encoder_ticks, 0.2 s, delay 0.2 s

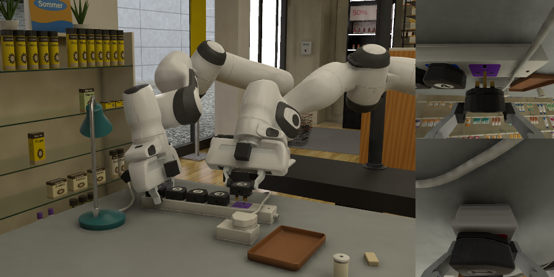R joints -27 72 57 67 -43 66 -82, 804 -243 32, -6 25 -97, -97 -24 0, 55. L joints 78 78 -67 78 54 36 30, 758 -38 86, 60 15 -79, -24 97 0, 49. Camera 1700 544 402, -80 -58 -18, -59 81 0
1740,2871,2693,2805,1564,2798,1117,55,2930,2937,1284,2940,2659,2454,2394,49

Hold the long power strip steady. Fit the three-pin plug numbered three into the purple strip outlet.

1740,2871,2692,2805,1564,2796,1118,45,2926,2947,1288,2934,2659,2450,2405,40
